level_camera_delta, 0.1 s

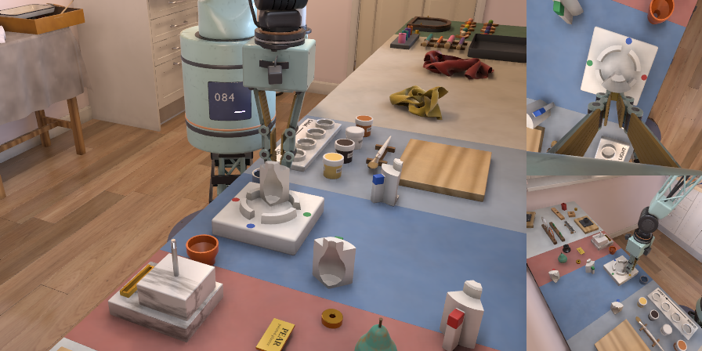R 30 454 929, 0 100 0, -96 0 26, 13. Base. Camera 558, 0 46 89, 100 0 0

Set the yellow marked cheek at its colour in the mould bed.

R500502500500500500487 B500500500
